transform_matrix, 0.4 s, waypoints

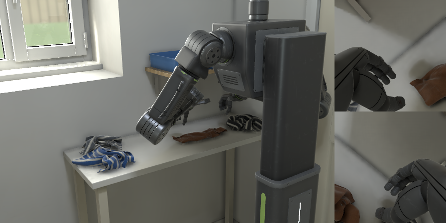R 443 -199 921, 31 -2 -95, 95 -6 31, 30, tips 12 19 105, 18 61 105, 3 61 105, -11 61 102, -24 63 92. L 442 52 922, 25 -8 -96, -96 7 -25, 30, tips 12 -18 105, 18 -61 105, 3 -60 106, -11 -61 102, -23 -63 92. Base. Camera -828 902 1420, 82 -50 -29, -53 -85 -3
right matrix: 0.064 0.949 0.309 0.443 0.998 -0.062 -0.016 -0.199 0.004 0.309 -0.951 0.921; gripper: 0.030; thumb: 0.012 0.019 0.105; index: 0.018 0.061 0.105; middle: 0.003 0.061 0.105; ring: -0.011 0.061 0.102; little: -0.024 0.063 0.092
left matrix: -0.084 -0.965 0.249 0.442 -0.994 0.065 -0.084 0.052 0.065 -0.254 -0.965 0.922; gripper: 0.030; thumb: 0.012 -0.018 0.105; index: 0.018 -0.061 0.105; middle: 0.003 -0.060 0.106; ring: -0.011 -0.061 0.102; little: -0.023 -0.063 0.092
base: 0.000 0.000 0.000

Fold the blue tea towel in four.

right matrix: 0.064 0.949 0.310 0.442 0.998 -0.061 -0.020 -0.201 0.000 0.310 -0.951 0.921; thumb: 0.012 0.018 0.105; little: -0.023 0.063 0.092
left matrix: -0.084 -0.965 0.249 0.442 -0.994 0.066 -0.082 0.050 0.062 -0.254 -0.965 0.922; index: 0.018 -0.060 0.105
base: -0.003 0.024 0.000
